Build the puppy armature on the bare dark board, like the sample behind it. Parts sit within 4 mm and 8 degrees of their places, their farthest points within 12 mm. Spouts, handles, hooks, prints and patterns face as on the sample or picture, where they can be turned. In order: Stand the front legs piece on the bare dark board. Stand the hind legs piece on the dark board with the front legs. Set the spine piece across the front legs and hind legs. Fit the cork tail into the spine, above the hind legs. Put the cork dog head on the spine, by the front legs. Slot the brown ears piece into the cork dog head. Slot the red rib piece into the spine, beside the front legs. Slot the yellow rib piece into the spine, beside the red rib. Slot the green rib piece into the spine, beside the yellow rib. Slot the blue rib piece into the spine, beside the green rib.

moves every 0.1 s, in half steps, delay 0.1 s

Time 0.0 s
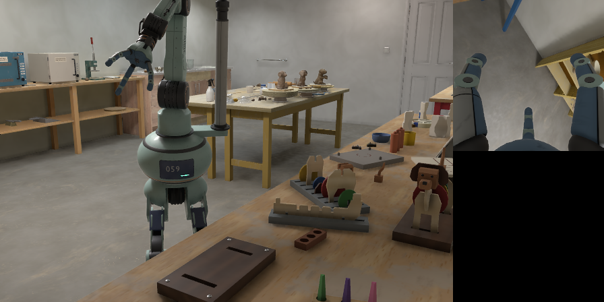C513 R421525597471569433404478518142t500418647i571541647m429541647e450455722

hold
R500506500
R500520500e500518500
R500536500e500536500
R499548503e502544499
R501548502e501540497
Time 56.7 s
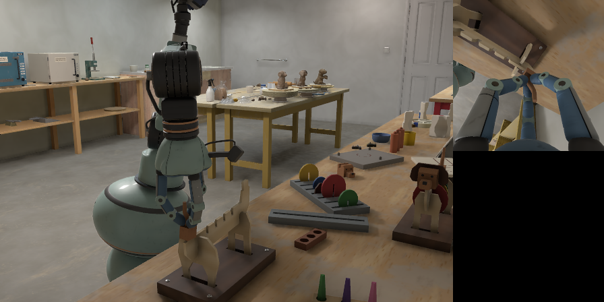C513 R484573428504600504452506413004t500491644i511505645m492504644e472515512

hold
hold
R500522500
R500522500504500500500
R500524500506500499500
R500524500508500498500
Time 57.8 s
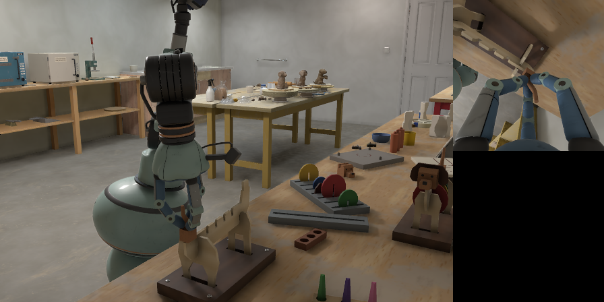C513 R484574428507599509452512413004t500491644i511505644m492504644e470521508

hold
hold
R502512499t500502499i495498498m504498498
R501504497500500500500t500501500i499500500m500499500
R500502500t500498500i502501500m498501500
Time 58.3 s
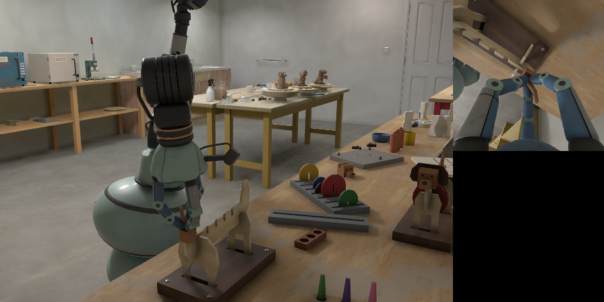C513 R484574428508599511453514413004t500491644i511505645m492504644e469524506

Rt500496500i504502500m497502500
Rt500488501i509505501m490506501
R502502499t500487501i511507501m487508501
R502500499t500490502i512508502m486509503
R503494501i504503501m492506502
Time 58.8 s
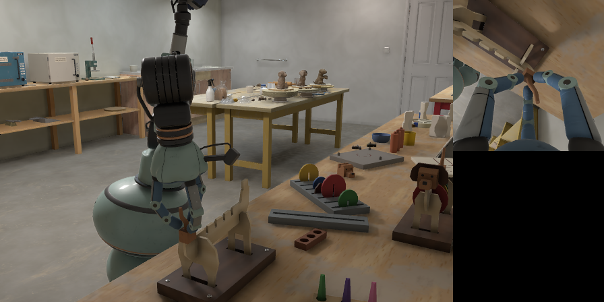C513 R484574428508599511452513413024t500480645i519510645m484508645e469523507

R511482507498500497500i499500501m498502501
R523470516495498496500t500492500i504503500m495503500
R542466533491496492500t500486500i510506500m490506500
R559468547487496489500
R571474558485494486500
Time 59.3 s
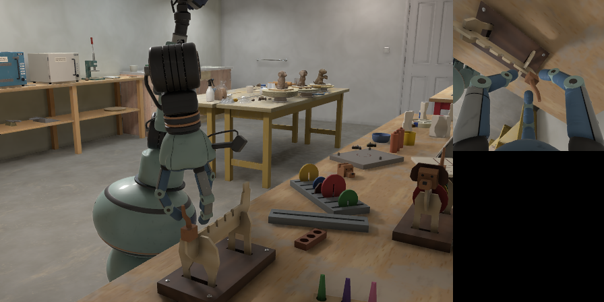C513 R491568433513599506455511412052t500466647i529517647m471517647e473507518

R578484563485494486500
R581490568485494486500
R583492572485492486500
R581492576486492487500
R578492575487494489500
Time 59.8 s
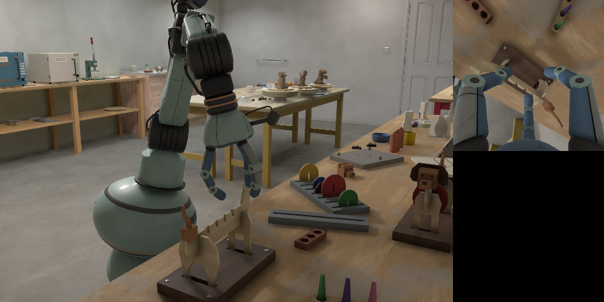C513 R511564448525597494461504408061t500462647i533519647m467520647e479491537

R576494576488494491500
R575498577489494493500
R576504579489492493500
R574510580489492493500
R570514582490494494500
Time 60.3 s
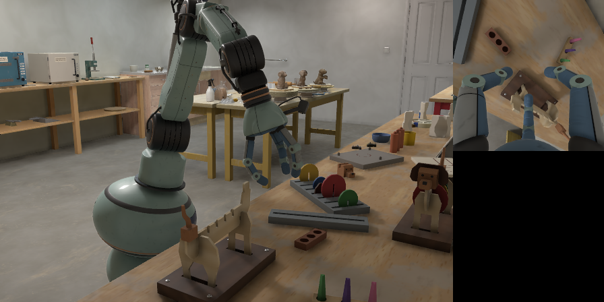C513 R532563469533593484466496406061t500461647i533519647m467520647e483481559

R568514581493494495500
R567514584494492497500
R565516585492492498500
R566516586492494498500
R564514586495494499500
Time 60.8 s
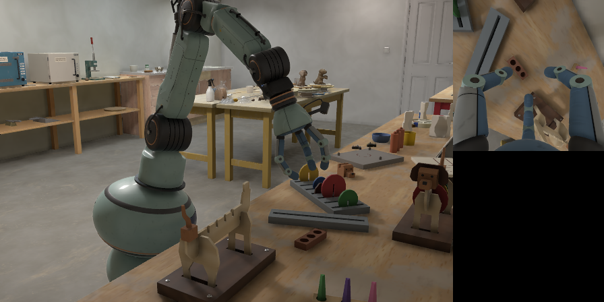C513 R553567494538590477472488405061t500461647i533519647m467520647e482477576

R560516588496492500500
R558516589497492502500
R557516590497492502500
R557514590497494502500
R556514592499494503500
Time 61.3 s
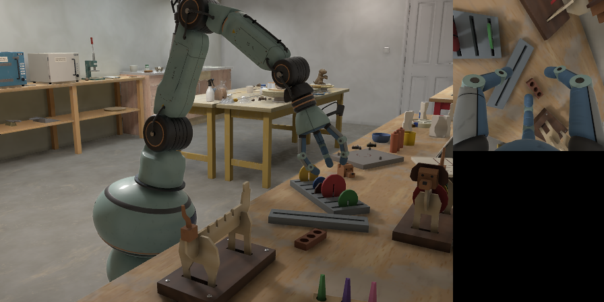C513 R569572519538589475478483404061t500461647i533519647m467520647e482476581

R554516593500492504500
R549516589501492506500
R545514585501494506500
R537512571500494504500
R527508554
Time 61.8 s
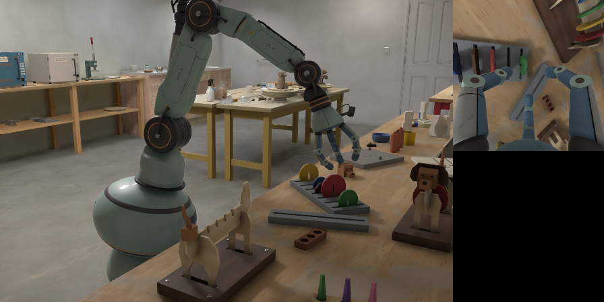C513 R581575542535591477485481403061t500461647i533519647m467520647e487477583

R515504533501498502500
R505502513
R502502503
hold
hold
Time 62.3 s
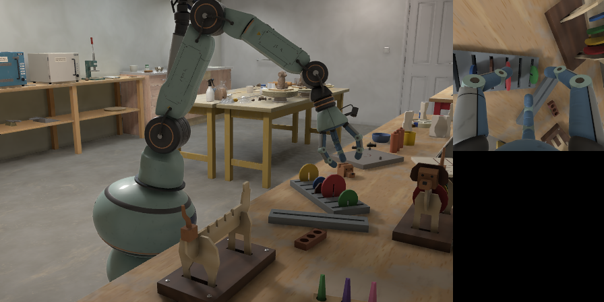C513 R585577550534591477487481403061t500461647i533519647m467520647e489478584

hold
R501500502
R502502508501498502500
R510504524502498503500
R518506543500496504500
R528510565501494506500
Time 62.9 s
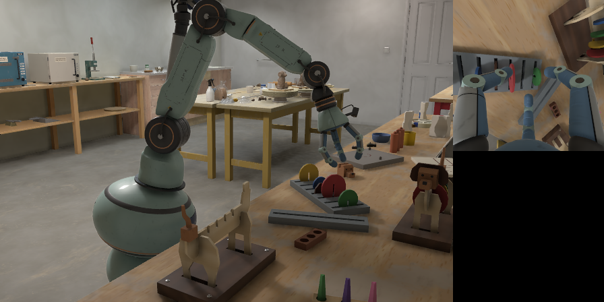C513 R586577554532592478488481402061t500461647i533519647m467520647e490479584

R534514582503494510500
R537516592504494511500
R536518595504492511500
R535516596507492512500
R534516598510492513500
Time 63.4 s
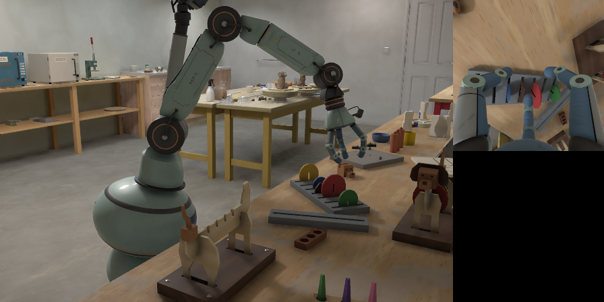C513 R595582577524595483496483402061t500461647i533519647m467520647e499483587

R532518599510492513500
R530520600509492516500
R528518600509492516500
R526518596512492516500
R523516591513492515500
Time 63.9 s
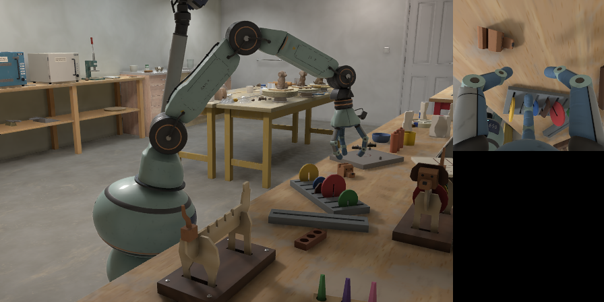C513 R603586605511599492505491401061t500461647i533519647m467520647e513493595

R519516584512492514500
R514512564509494511500
R509508543507496508500
R504504523505498504500
R502502511
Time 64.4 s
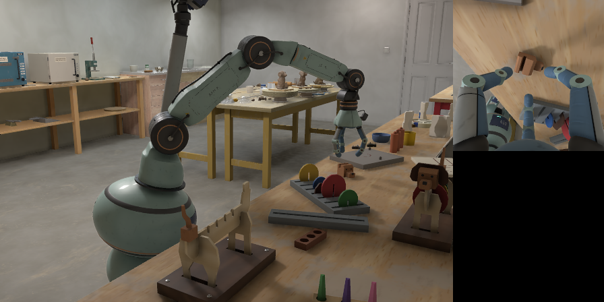C513 R606590623501600500511500401061t500461647i533519647m467520647e524503602

hold
hold
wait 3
R500500500500502500500
R500502500501504502500
R500508500501508502500
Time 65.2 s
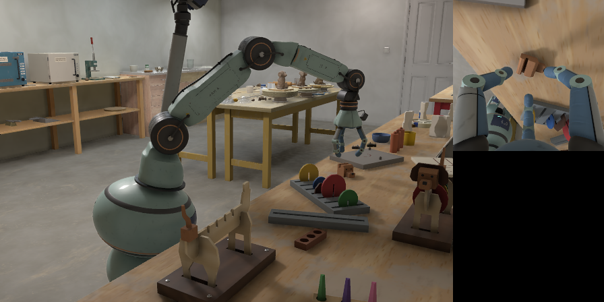C513 R606590624500600501511501401061t500461647i533519647m467520647e524504602

R501516502500512500500
R501526502500514500500
R501534502500514500500
R500542500500510500500
R500544500
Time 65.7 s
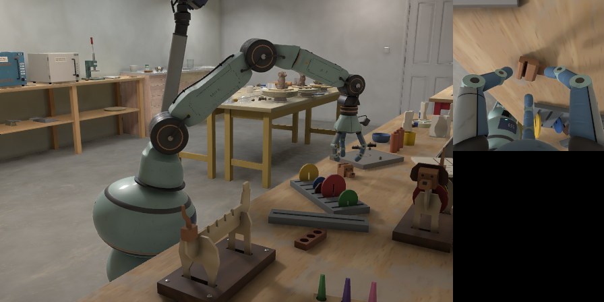C513 R606595624500600501500501400061t500461647i533519647m467520647e526506603

R500542500
R499546498i495497500m505497500
R499546498t500498501i490494500m510494500
R501522502i490494500m510494500
R498508501t500501500i496498500m504497500
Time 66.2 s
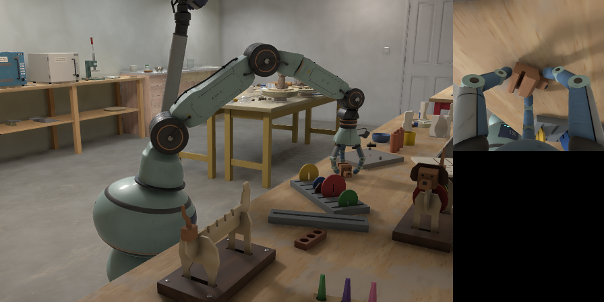C513 R606606624499600502498502400055t500461646i529517647m471517647e528509603

Rt500510498i493496497m507496497
Rt500522494i481489490m519489490
Rt500530489i470482481m529483481
Rt500528489i470480480m527484483
R502498499m526485484
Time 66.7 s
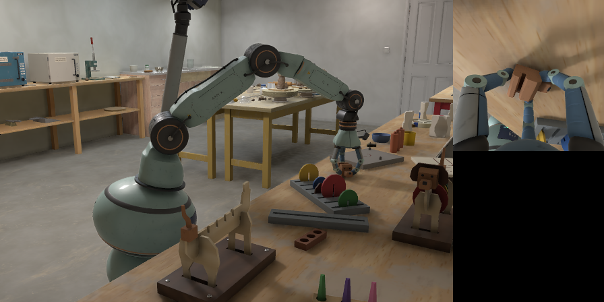C513 R606607624500600501498501400041t500466646i523515645m480512644e529510603

R502494499
R500486500m525486485
R498478501
R500474500
R500474500
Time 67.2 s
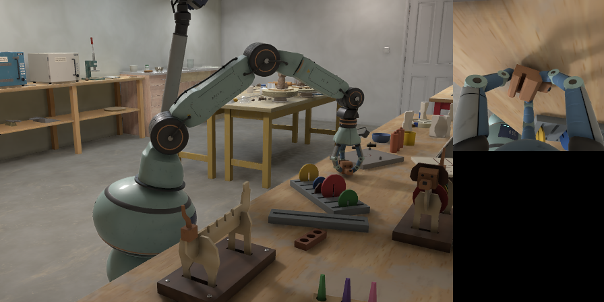C513 R606604624500600501499501400040t500466646i522515645m480512644e528509603

R500480500
R500490500
Ri471479480m525487485
hold
R500500500
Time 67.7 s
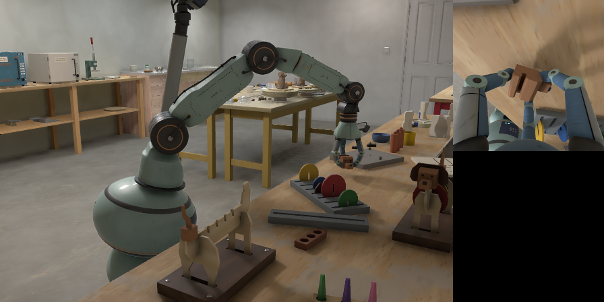C513 R606600624500600501499501400040t500466646i523515645m480512644e527507603

hold
hold
B496497503
B488491508
Ri471478480m525487486 B480483515
B472477520
